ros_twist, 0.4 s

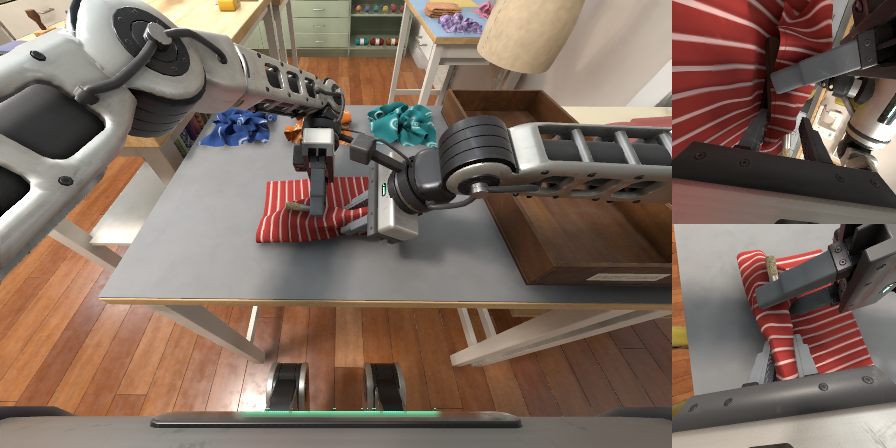R 365 -23 31, 25 55 -80, 96 -7 25, 26. L 371 30 42, -90 2 -44, -44 1 90, 44. Base. Head 0 53. Camera 114 0 348, 61 0 -80, 0 -100 0

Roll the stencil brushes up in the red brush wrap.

right_twist: {linear: {x: -0.001, y: 0.000, z: 0.001}, angular: {x: 0.00, y: 0.00, z: 0.00}}
right_gripper: {position: 0.022}
left_twist: {linear: {x: 0.005, y: 0.000, z: 0.010}, angular: {x: -0.02, y: -0.02, z: 0.00}}
left_gripper: {position: 0.044}
cmd_vel: {linear: {x: 0.000, y: 0.000}, angular: {z: 0.000}}
head: {pan: 0.00, tilt: 0.00}
